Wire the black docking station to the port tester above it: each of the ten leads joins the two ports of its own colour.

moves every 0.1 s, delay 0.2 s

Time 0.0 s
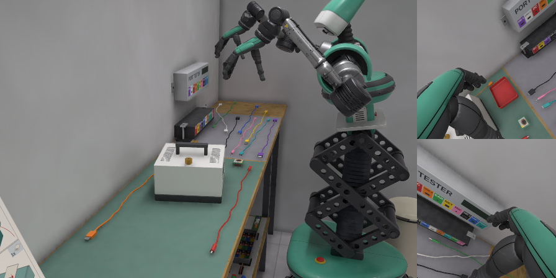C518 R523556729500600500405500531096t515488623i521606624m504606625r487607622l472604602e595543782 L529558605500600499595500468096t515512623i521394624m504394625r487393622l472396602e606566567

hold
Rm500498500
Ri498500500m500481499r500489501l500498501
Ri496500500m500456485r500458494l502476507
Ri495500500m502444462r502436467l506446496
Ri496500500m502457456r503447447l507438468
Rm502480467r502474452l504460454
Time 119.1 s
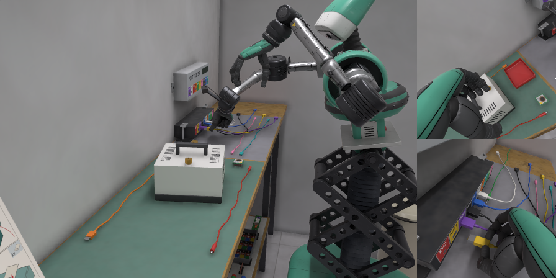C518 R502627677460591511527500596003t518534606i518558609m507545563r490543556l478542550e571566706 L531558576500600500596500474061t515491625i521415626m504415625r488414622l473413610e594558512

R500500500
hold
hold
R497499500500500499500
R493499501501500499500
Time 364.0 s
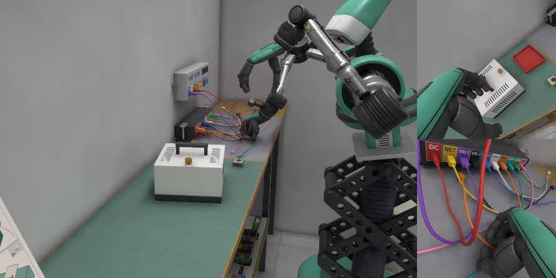C518 R540635669481597488450500586001t518535606i519559608m506543574r490540566l478539560e595547719 L536558554500600500596500474061t515491625i521415626m504415625r488414622l473413610e598559490

Rt500501500i501495500
Rt500502500i501495500
Rt500503500i501495499
Ri501495499
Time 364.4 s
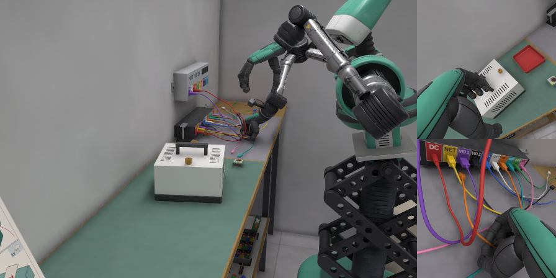C518 R540635669481597488450500586000t518537606i519554608m506543574r490540566l478539560e595547719 L536558554500600500596500474061t515491625i521415626m504415625r488414622l473413610e598559490

Rt500505499i501495498
Rt500502498i500498498
Rt500505497i500495496m500500498r500501498l501500498
Rt501508496i501492495m500500497r500500497
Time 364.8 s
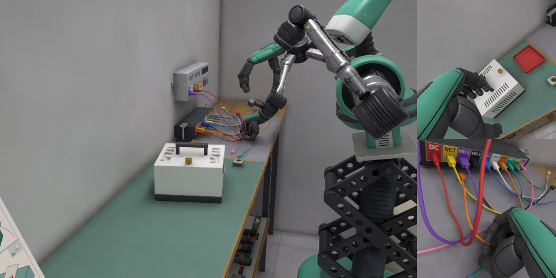C518 R540635669481597488450500586000t518537607i520552609m506543574r490540566l478539560e595547719 L536558554500600500596500474061t515491625i521415626m504415625r488414622l473413610e598559490

Rt501508496m500500497l501501497
Rm500500497r500500497
Rm500500497r500500497l501500497
Rm500500497r500500497l500500498
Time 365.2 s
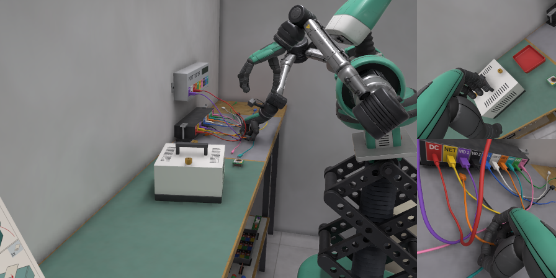C518 R540635669481597488450500586000t519538606i522551608m506544571r490540563l479539557e595547719 L536558554500600500596500474061t515491625i521415626m504415625r488414622l473413610e598559490

Rm500500497r500500497l500500498
Rm500500497r500500497l500500498
Rm500500497l500501498
R502498500500501500500m500500497r500501498l500501498
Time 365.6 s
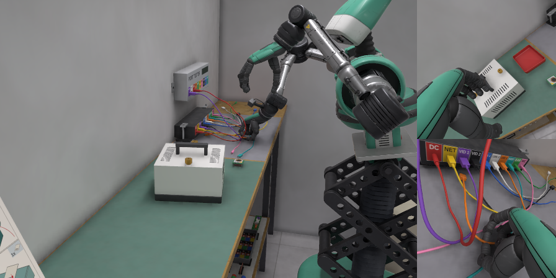C518 R540635669481597488450500586000t519538606i522551608m506544567r490540559l479540554e595547719 L536558554500600500596500474061t515491625i521415626m504415625r488414622l473413610e598559490

R506495501500503500500m500500497l500501498
R511491502500506500500m500501498r499501499
R516488503500508500500r499501499l500501499
R518484504500510500500m500501499l500501499
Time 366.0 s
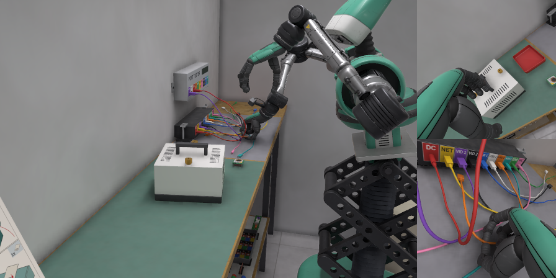C518 R542633670480597489454500589000t519538606i522551608m506544564r490541557l479541552e596546719 L536558554500600500596500474061t515491625i521415626m504415625r488414622l473413610e598559490

R518482504500511501500r500501499
R517480505500512501500r500501499
R517479506500512501500r500502499
R516477507499513501500
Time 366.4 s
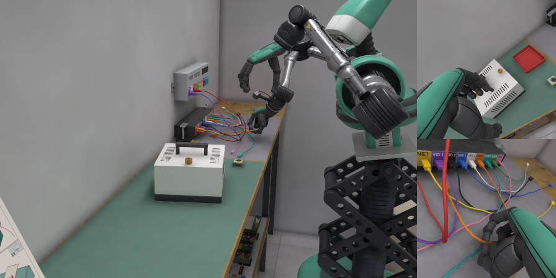C518 R549626671478597492468500595000t519538606i522551608m506545563r490542556l478542551e598543721 L536558554500600500596500474061t515491625i521415626m504415625r488414622l473413610e598559490

R515477507499513501500
R512480506500511501500
R509485504500508500500e504492499
R506491502500505500500
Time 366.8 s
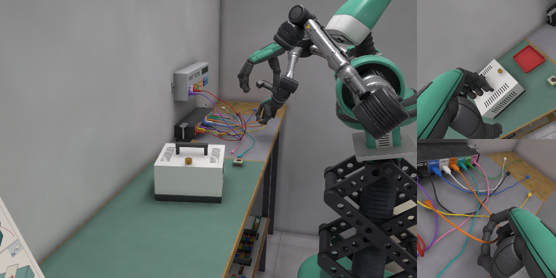C518 R555617674475597495485501599000t519538606i522551608m506545563r490543556l478542551e602541723 L536558554500600500596500474061t515491625i521415626m504415625r488414622l473413610e598559490

hold
R501500500
hold
hold
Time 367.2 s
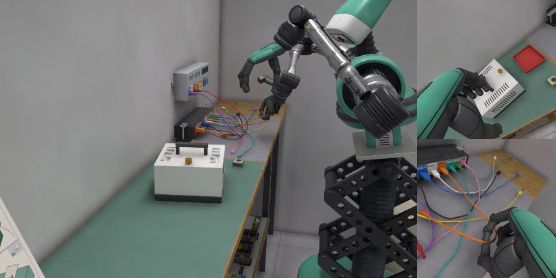C518 R557614675474597497489501599000t519538606i522551608m506545563r490543556l478542551e603539723 L536558554500600500596500474061t515491625i521415626m504415625r488414622l473413610e598559490

hold
hold
R501495502500503501500
R502489504500505501500
R504481507500509503500
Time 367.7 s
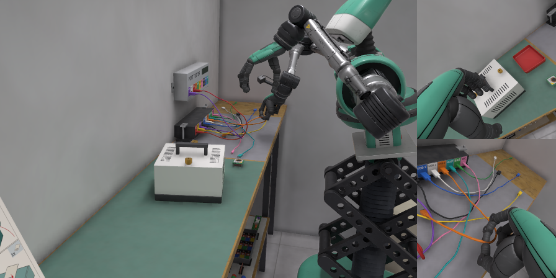C518 R557614675474597497490501599000t519538606i522551608m506545563r490543556l478542551e603539723 L536558554500600500596500474061t515491625i521415626m504415625r488414622l473413610e598559490

R507475510500513504500e510485501
R507473514500516504500e512479499
R506476517500518503500e513477498
R505482519501519501500e510482498
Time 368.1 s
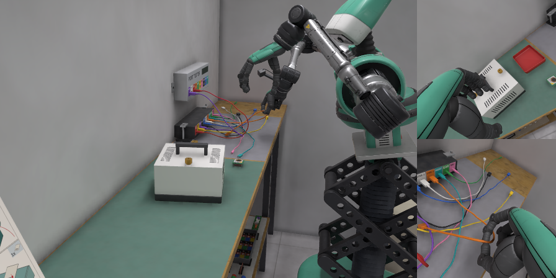C518 R558606679470595501504501600000t519538606i522551608m506545563r490543556l478542551e607533724 L536558554500600499596500474061t515491625i521415626m504415625r488414622l473413610e598559490

R504488521501519500500e508491501
R502492523500519500500e508498504
R502495524500518500500
R502498523501518500500
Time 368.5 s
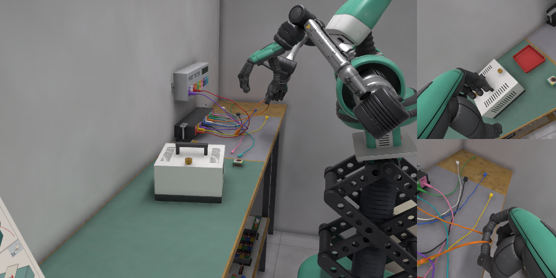C518 R560599687469595510531500595000t519538606i522551608m506545563r490543556l478542551e611529724 L536558554500600500596500474061t515491625i521415626m504415625r488414622l473413610e598559490

R500498522501519500500
R499499521500519500500
R499500521500519500500
R499501520500518500500
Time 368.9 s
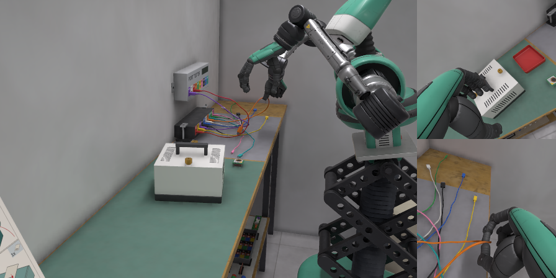C518 R561598697473595518555500583000t519538606i522551608m506545563r490543556l478542551e613531726 L536558554500600500596500474061t515491625i521415626m504415625r488414622l473413610e598559490

R499501519500517500500
R498501518501517500500
R498502518501517500500
R498502518500518500500
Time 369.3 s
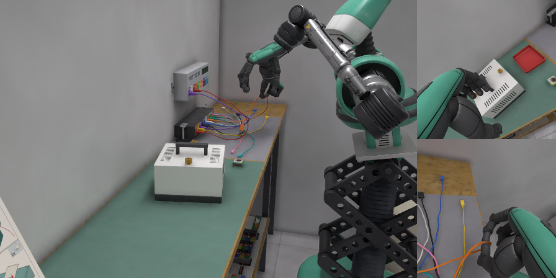C518 R561599706478595524575500566000t519538606i522551608m506545563r490543556l478542551e613533727 L536558554500600500596500474061t515491625i521415626m504415625r488414622l473413610e598559490

R498502519499518500500
R498503519499518500500e500502501
R498505519500519500500
R498504518500519500500
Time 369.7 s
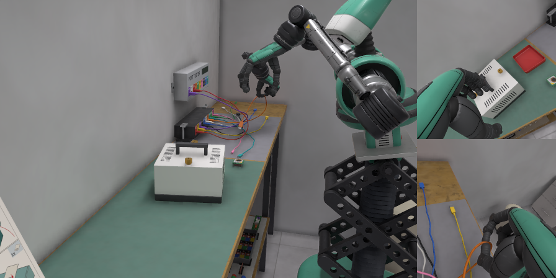C518 R560600714486595528589500545000t519538606i522551608m506545563r490543556l478542551e613535728 L536558554500600500596500474061t515491625i521415626m504415625r488414622l473413610e598559490

R498505518499518500500
R498505519499518500500
R499505518499518500500
R499504515499514501500
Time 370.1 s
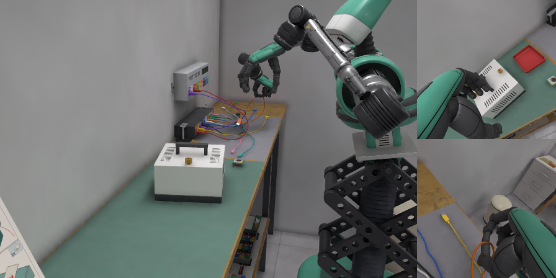C518 R559602721494595530598500519000t519538606i522551608m506545563r490543556l478542551e611537728 L536558554500600500596500474061t515491625i521415626m504415625r488414622l473413610e598559490

R500503510499510501500
R500501505
hold
hold
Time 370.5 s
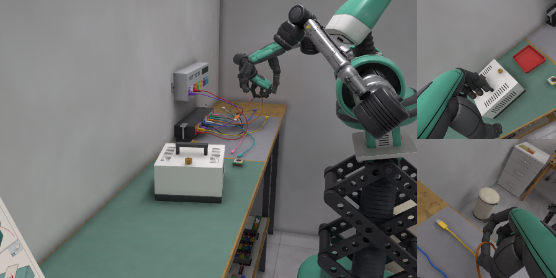C518 R559604727499596529600501500000t519538606i522551608m506545563r490543556l478542551e611539729 L536558554500600500596500474061t515491625i521415626m504415625r488414622l473413610e598559490

hold
hold
hold
hold
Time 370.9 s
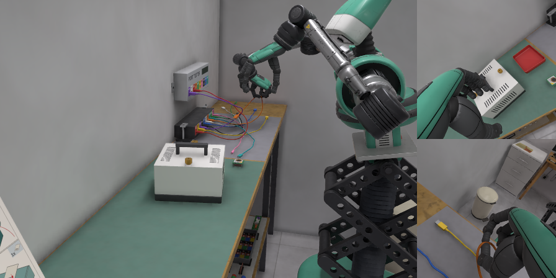C518 R559604727499596529600501500000t519538606i522551608m506545563r490543556l478542551e611539729 L536558554500600500596500474061t515491625i521415626m504415625r488414622l473413610e598559490

hold
hold
hold
hold
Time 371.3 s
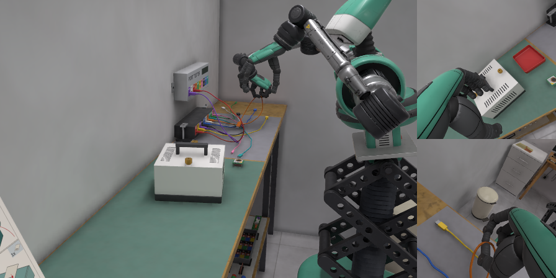C518 R559604727499596529600501500000t519538606i522551608m506545563r490543556l478542551e611539729 L536558554500600500596500474061t515491625i521415626m504415625r488414622l473413610e598559490

hold
hold
hold
hold
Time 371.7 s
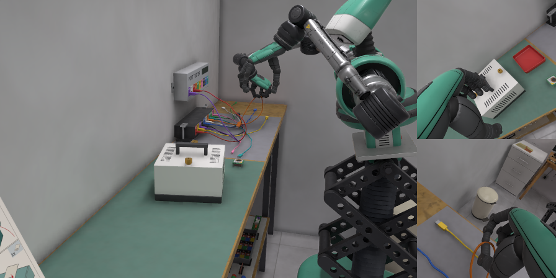C518 R559604727499596529600501501000t519538606i522551608m506545563r490543556l478542551e611539729 L536558554500600500596500474061t515491625i521415626m504415625r488414622l473413610e598559490

hold
hold
hold
hold
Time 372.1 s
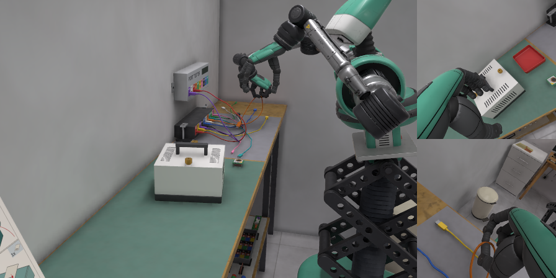C518 R559604727499596529600501500000t519538606i522551608m506545563r490543556l478542551e611539729 L536558554500600500596500474061t515491625i521415626m504415625r488414622l473413610e598559490

R497497505500502500500
R494493511500503500500e496495496
R491490518500505500500e492492493
R489487523500505500500e492491492
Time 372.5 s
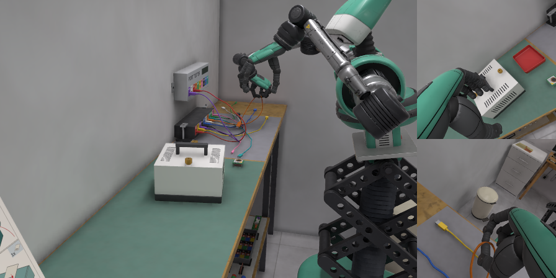C518 R559603728500596529600501499000t519538606i522551608m506545563r490543556l478542551e611538728 L536558554500600500596500474061t515491625i521415626m504415625r488414622l473413610e598559490

R490488527500505500500e491493492
R493491530500505500500e494496494
R498495532501504500500e498500498
R503498534501503500500e502501501
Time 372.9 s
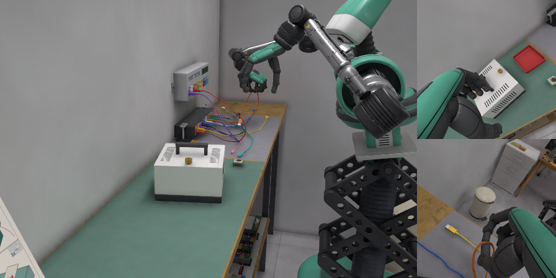C518 R555599738502596529600500491000t519538606i522551608m506545563r490543556l478542551e607536725 L536558554500600500596500474061t515491625i521415626m504415625r488414622l473413610e598559490

R507502534e504506505
R509503535500502501500e506506506
R509504534
R509505533
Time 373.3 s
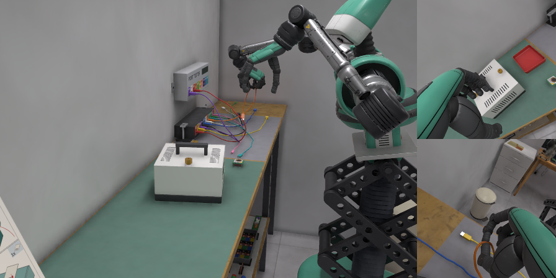C518 R556598752504596529599500487000t519538606i522551608m506545563r490543556l478542551e608537727 L536558554500600500596500474061t515491625i521415626m504415625r488414622l473413610e598559490

R510506532501499500500
R511506531
R513507530501498500500e507510508
R515507530501496500500
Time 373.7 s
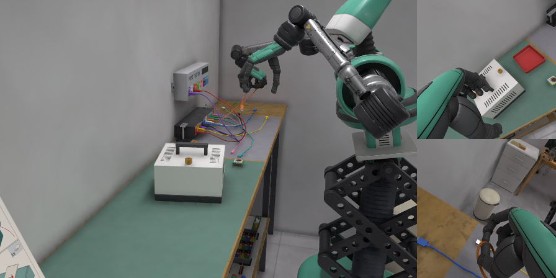C518 R560601766503596528599501487000t518537606i522551608m506545563r490543556l478542551e610540728 L536558554500600500596500474061t515491625i521415626m504415625r488414622l473413610e598559490

R518508531501496500500t504511495i499495496
R520507531501496500500t506513494i499496497e513510509 Le500498500
R522508532501495500500t509515493
R523508533500495500500
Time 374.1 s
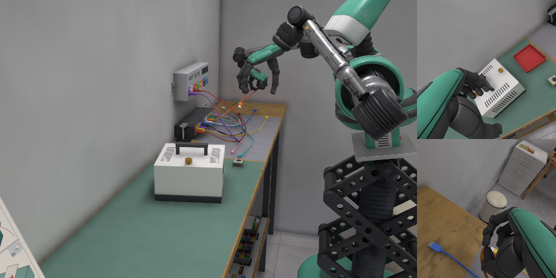C518 R563605776502596529600500493000t509533609i521545604m506545563r490543556l478542551e613544731 L535558553500600500597500474061t515491625i521415626m504415625r488414622l473413610e598559490

R521508529500496500500i500499500
R512507518i500497499e511508505
R504503507500498501500t506509496e505507505
Ri500494496
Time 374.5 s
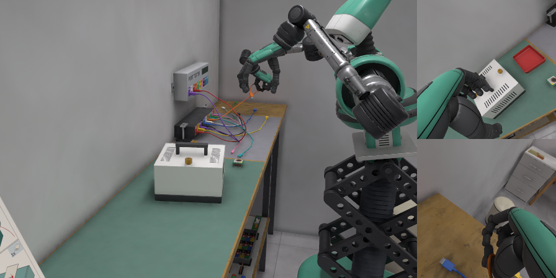C518 R572608788500596529600500499000t513540606i521547606m506545563r490543556l478542551e618547734 L536558555500600499596500473061t515491625i521415626m504415625r488414622l473413610e598559490

hold
R500499500
hold
hold
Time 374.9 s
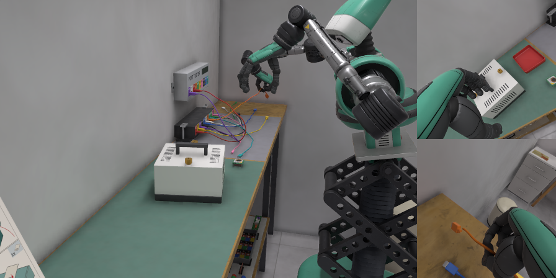C518 R572609788500596529600500500000t513541606i520547607m506545563r490543556l478542551e618548735 L536558554500600500596500474061t515491625i521415626m504415625r488414622l473413610e598559490

hold
hold
hold
hold
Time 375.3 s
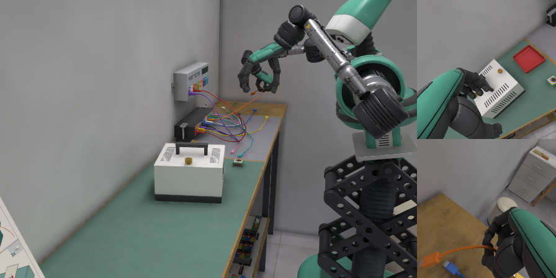C518 R572609788499596529600501500000t513541606i520547607m506545563r490543556l478542551e618548735 L536558554500600500596500474061t515491625i521415626m504415625r488414622l473413610e598559490

hold
hold
hold
hold
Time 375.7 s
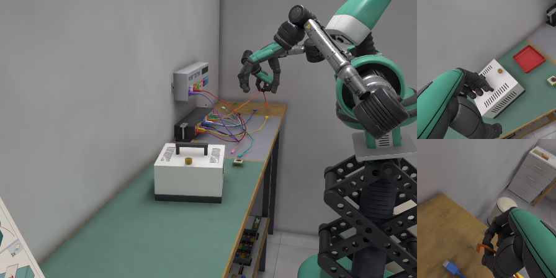C518 R572609788499596529600501500000t513541606i520547607m506545563r490543556l478542551e618548735 L536558554500600500596500474061t515491625i521415626m504415625r488414622l473413610e598559490

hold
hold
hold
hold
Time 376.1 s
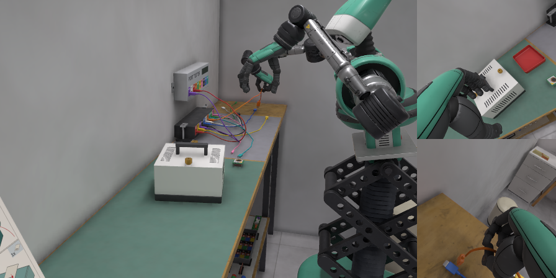C518 R572609788499596529600501500000t513541606i520547607m506545563r490543556l478542551e618548735 L536558554500600500596500474061t515491625i521415626m504415625r488414622l473413610e598559490

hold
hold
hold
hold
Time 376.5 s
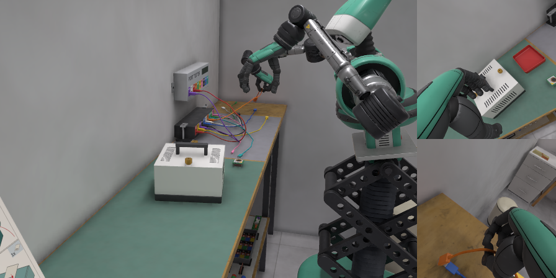C518 R572609788499596529600501500000t513541606i520547607m506545563r490543556l478542551e618548735 L536558554500600500596500474061t515491625i521415626m504415625r488414622l473413610e598559490

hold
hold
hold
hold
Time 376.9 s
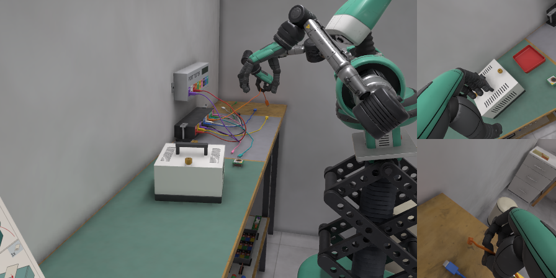C518 R572609788499596529600501500000t513541606i520547607m506545563r490543556l478542551e618548735 L536558554500600500596500474061t515491625i521415626m504415625r488414622l473413610e598559490

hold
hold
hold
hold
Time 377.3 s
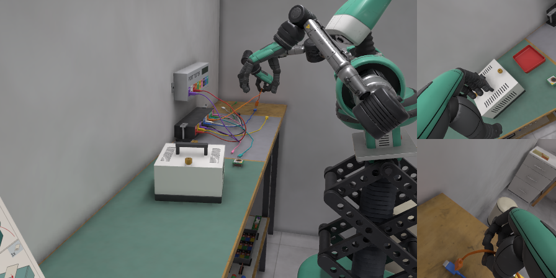C518 R572609788499596529600501500000t513541606i520547607m506545563r490543556l478542551e618548735 L536558554500600500596500474061t515491625i521415626m504415625r488414622l473413610e598559490

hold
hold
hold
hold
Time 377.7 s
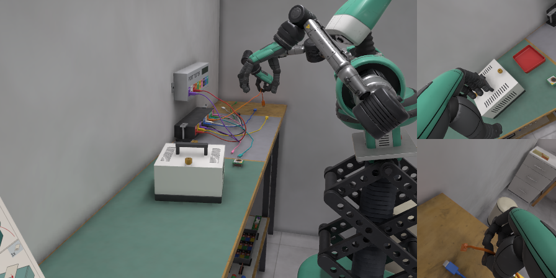C518 R572609788499596529600501500000t513541606i520547607m506545563r490543556l478542551e618548735 L536558554500600500596500474061t515491625i521415626m504415625r488414622l473413610e598559490

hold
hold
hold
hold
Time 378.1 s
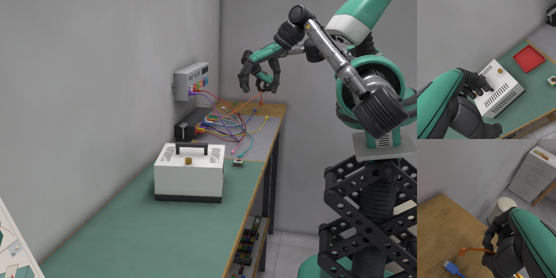C518 R572609788499596529600501500000t513541606i520547607m506545563r490543556l478542551e618548735 L536558554500600500596500474061t515491625i521415626m504415625r488414622l473413610e598559490

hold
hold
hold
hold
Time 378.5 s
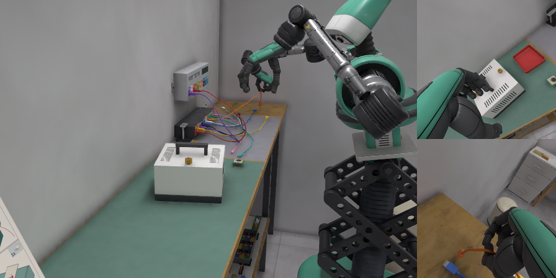C518 R572609788499596529600501500000t513541606i520547607m506545563r490543556l478542551e618548735 L536558554500600500596500474061t515491625i521415626m504415625r488414622l473413610e598559490

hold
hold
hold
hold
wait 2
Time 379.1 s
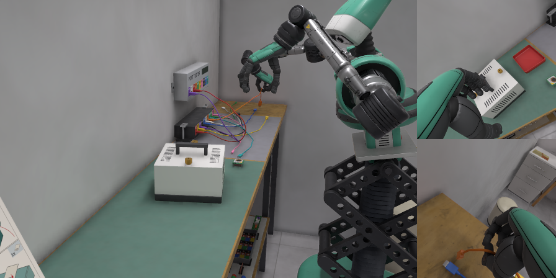C518 R572609788499596529600501500000t513541606i520547607m506545563r490543556l478542551e618548735 L536558554500600500596500474061t515491625i521415626m504415625r488414622l473413610e598559490

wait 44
R502500499500501500500
R505501497500503500500
R509503495500506500500
R512504494500507500500
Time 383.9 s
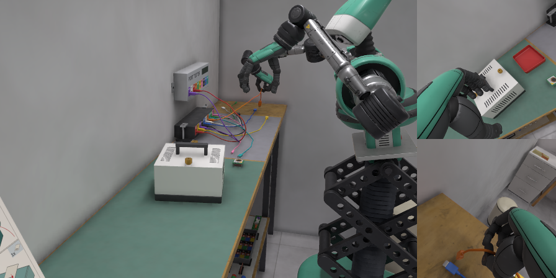C518 R572609788500596529600501499000t513541606i520547607m506545563r490543556l478542551e619548735 L536558554500600500596500474061t515491625i521415626m504415625r488414622l473413610e598559490

R513505492500508500500
R513505492500508500500
R509507492500507500500
R505509493499506500500
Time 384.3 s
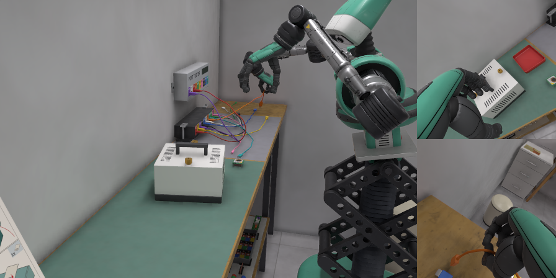C518 R577611785503596529599501489000t513541606i520547607m506545563r490543556l478542551e623549736 L536558554500600500596500474061t515491625i521415626m504415625r488414622l473413610e598559490

R500511493499505500500
R497512494
R495512493500502500500
R495511492500502500500
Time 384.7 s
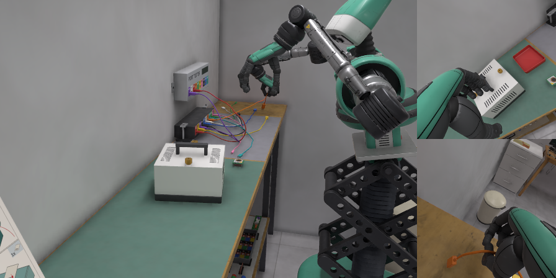C518 R578615782505596529598501481000t513541606i520547607m506545563r490543556l478542551e622550736 L536558554500600500596500474061t515491625i521415626m504415625r488414622l473413610e598559490

R494510489500502500500
R493510487500502500500
R493509486500503500500
R493508485
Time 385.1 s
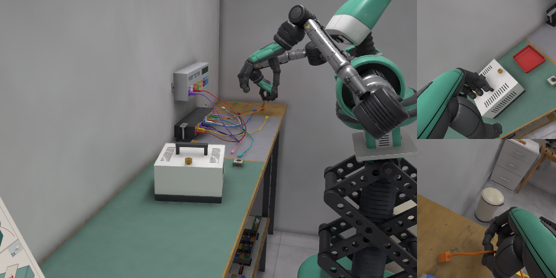C518 R576620778506596529598500478000t513541606i520547607m506545563r490543556l478542551e620552736 L536558554500600500596500474061t515491625i521415626m504415625r488414622l473413610e598559490

R493508485500502500500
R493509485500502500500
R494510486499502500500
R495510487499502500500
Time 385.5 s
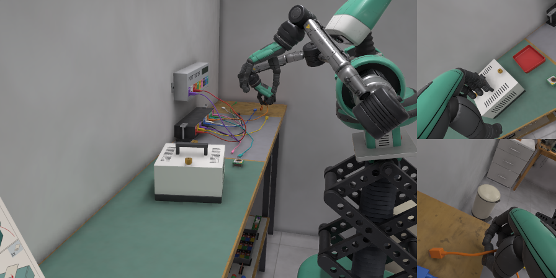C518 R573623772507595529597500475000t513541606i520547607m506545563r490543556l478542551e617553735 L536558554500600500596500474061t515491625i521415626m504415625r488414622l473413610e598559490

R495511489
R495512491
R496510493
R497507495
